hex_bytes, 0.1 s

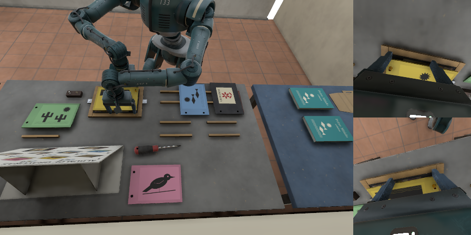R -215 683 602, -2 100 1, 100 2 4, 100. L -207 682 438, 0 100 1, -100 0 -4, 100. Base. Camera 1583, 6 85 52, 100 -7 0

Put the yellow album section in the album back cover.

80080183C800800800174802800837800800800174800800800
